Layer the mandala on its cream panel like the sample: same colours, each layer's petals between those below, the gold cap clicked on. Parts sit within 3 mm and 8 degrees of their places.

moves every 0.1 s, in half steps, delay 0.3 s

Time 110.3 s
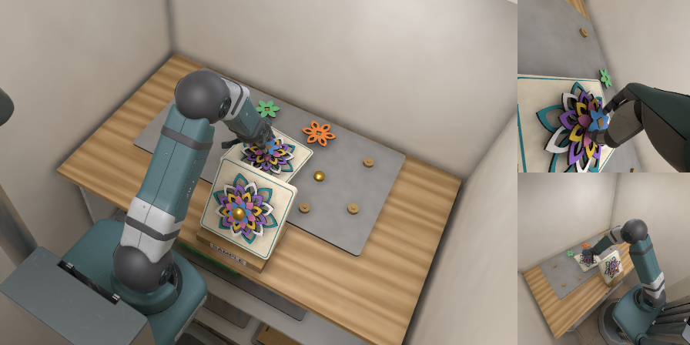C553 R527781485532595498512499599020t515522624i515568625m507545562e485659412

Rt500492500i500511499m500498507
Rt500492500m500498508
Rt500499500i499502500m500500506
Rt500502501m500500505
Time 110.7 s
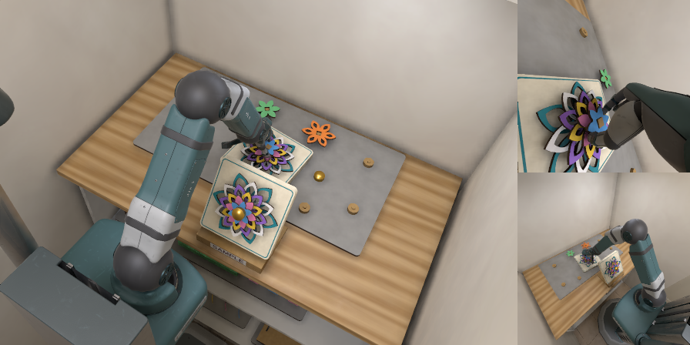C553 R527781485532595498512499599029t515516624i516575625m507544565e485659412

Ri500498501
Rt500502500
Rt500502500
hold
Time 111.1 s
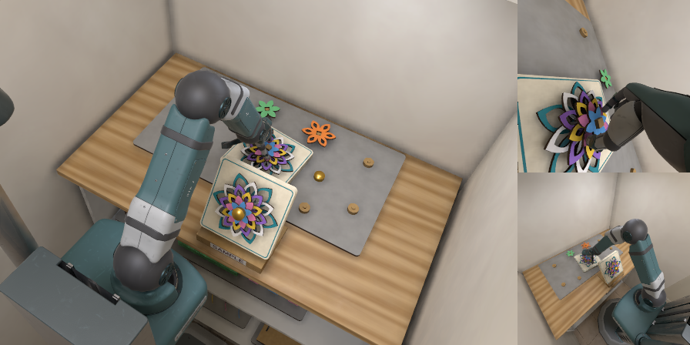C553 R527781485532595498512499599034t515512624i515580625m507543572e485659412

R499500499
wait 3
R500498500
R500492500t501500500
R501478499
R506466497501502501500
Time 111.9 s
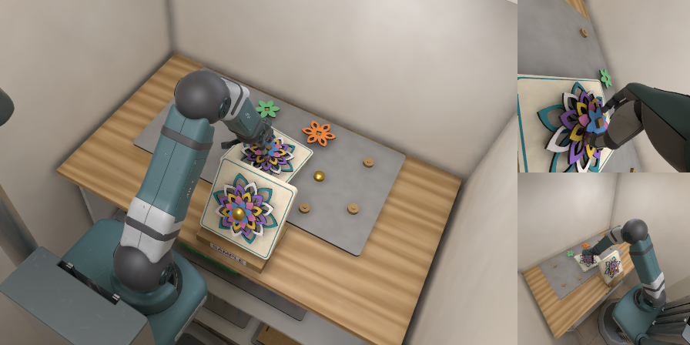C553 R527781485532595498512499599031t515515625i515579626m507543574e485659412

R524464491501512504500
R547470483501522510500
R564484478502530514500
R570498475504532516500
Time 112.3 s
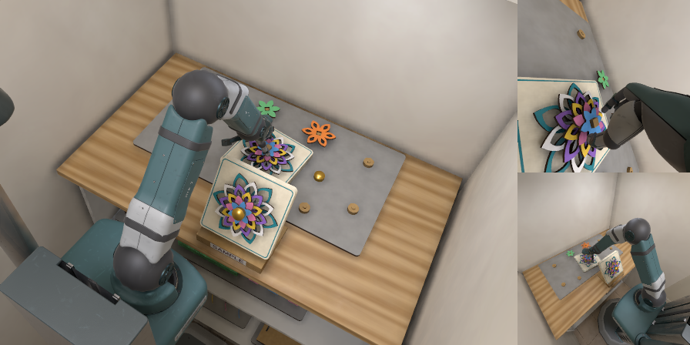C553 R527777484532595498512498599031t515515625i515579626m507543574e484657409

R573504473505534514500
R572506471505534514500
R572508471507534513500
R572510471508534512500
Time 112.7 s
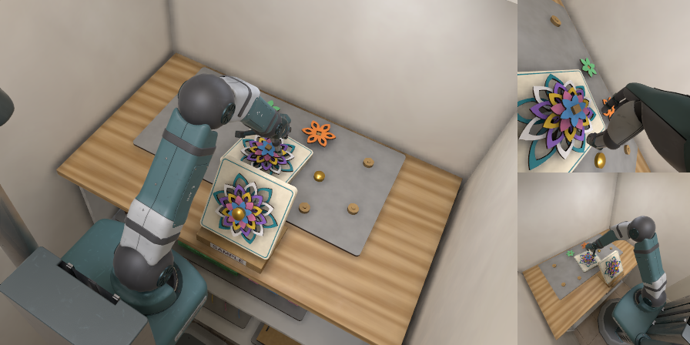C553 R538773480522597494532499595031t515515625i515579626m507543574e488656406

R569514471508532512500
R567516472507530510500
R559522475508526509500
R549528479507522507500
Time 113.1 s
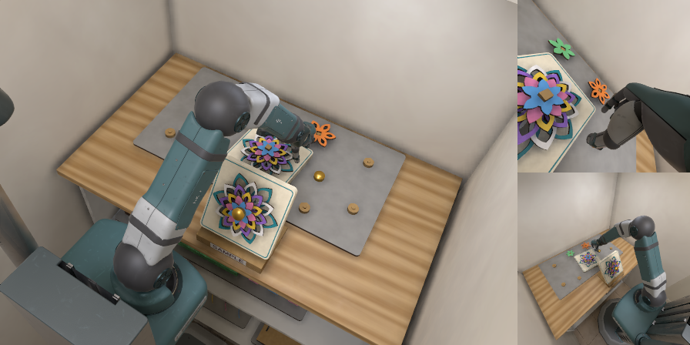C553 R553775475510599495555499584031t515515625i515579626m507543574e495659405

R534534484504516504500
R522536491504510502500
R509530495
R503520497
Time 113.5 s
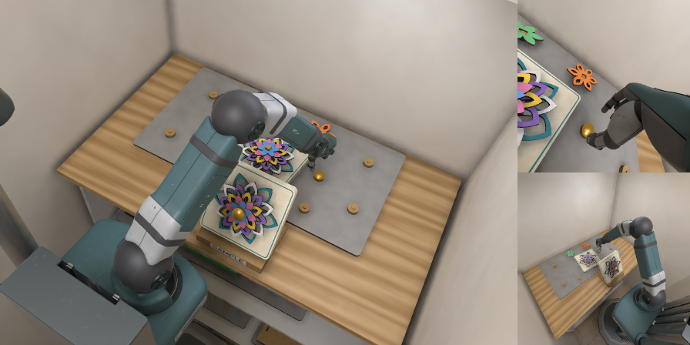C553 R565780470502600499570499571031t515515625i515579626m507543574e502664405

R501508499500500500500
R500502500
hold
hold
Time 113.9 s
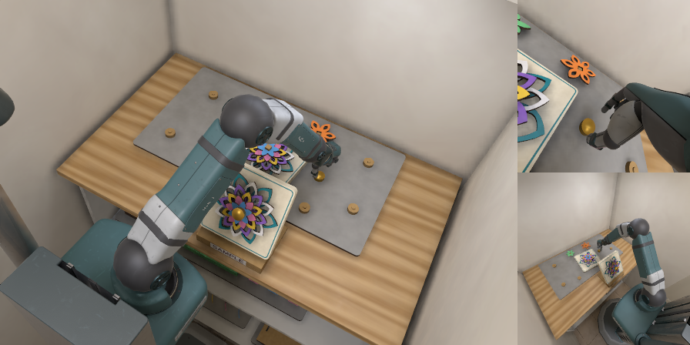C553 R567786469501600501573498568031t515515625i515579626m507543574e505668406

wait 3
R496512501
R493522504500498500500
R496526504
R499524501
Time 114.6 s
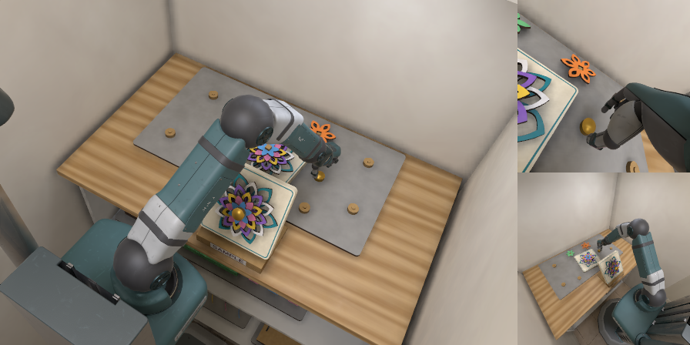C553 R567787469501600501574499568031t515515625i515579626m507543574e505668406

R499522499
R500516500
R500510500
R500504500
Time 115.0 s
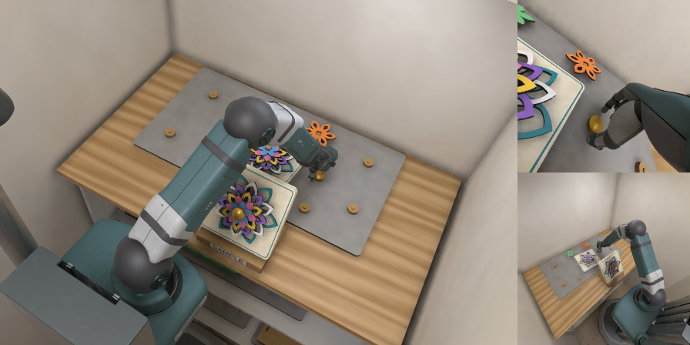C553 R566792469501600501573499568031t515515625i515579626m507543574e507671408

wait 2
Rt500505500i500495500
hold
Ri500494500
Rt500504500i500494500
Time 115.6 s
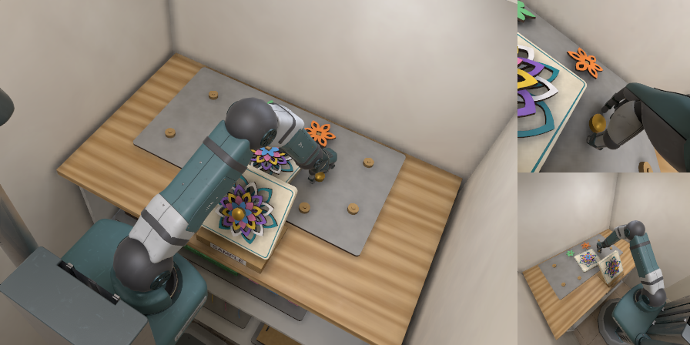C553 R566794469501600501573499568031t515515625i515579626m507543574e508673409

Rt500504500i500494500
Rt500504500i500494500
Rt500505500i500494500
Rt500505500i500494500
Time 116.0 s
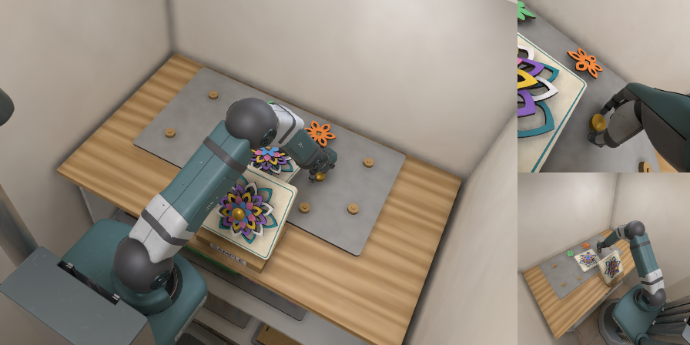C553 R566794469501600501573499568023t516520625i515573626m507543574e508673409

Rt500501499i500497499
Rt500505499i501494498
Rt500509498i501491497m500500497
Rt500512497i501490497
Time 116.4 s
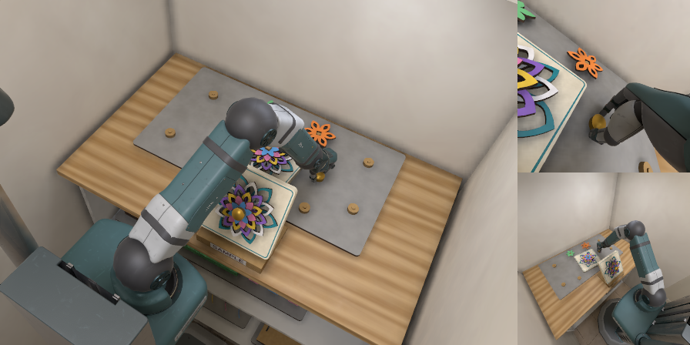C553 R566794469501600501573499568017t516523625i515567626m507543574e508673409

R500492500m500500497
R500478500i501490498m500500497
R500458500m500500497
R500438500m500500497
